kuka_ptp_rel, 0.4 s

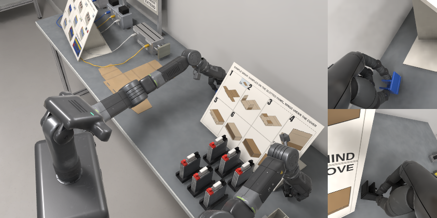R joints 86 1 -60 35 36 -85 59, 701 -110 53, -12 7 -99, 85 -51 -14, 0, tips 13 40 123, 17 51 125, 6 44 69, -10 40 61, -21 40 55. L joints 70 39 -25 41 68 -64 -38, 687 453 45, 18 -6 -98, -93 33 -19, 2, tips 12 -34 123, 27 -59 124, 6 -43 68, -10 -40 60, -21 -40 54. Torso joints 272. Base. Camera 119 -509 1055, 20 66 -72, 95 -30 0

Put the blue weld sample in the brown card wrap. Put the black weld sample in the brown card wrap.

R: PTP_REL {A1 1.71, A2 6.92, A3 1.25, A4 21.44, A5 0.83, A6 -10.35, A7 0.37}
R: GRIP(0.5)
R: SET_thumb({thumb_x 1.0, thumb_y -0.6, thumb_z 0.6})
R: SET_middle({middle_x 0.0, middle_y 0.0, middle_z -2.4})
R: SET_ring({ring_x 0.2, ring_y 1.0, ring_z -2.5})
R: SET_little({little_x -0.6, little_y 0.4, little_z -2.1})
L: PTP_REL {A1 -8.62, A2 10.23, A3 -2.24, A4 28.96, A5 -5.08, A6 -2.44, A7 28.81}
L: GRIP(0.0)
L: SET_thumb({thumb_x 1.6, thumb_y 3.8, thumb_z 2.3})
L: SET_index({index_x -0.8, index_y -4.9, index_z 3.2})
L: SET_middle({middle_x 0.0, middle_y -0.5, middle_z -2.8})
L: SET_ring({ring_x -0.4, ring_y -1.3, ring_z -2.5})
L: SET_little({little_x -0.2, little_y -0.6, little_z -1.2})
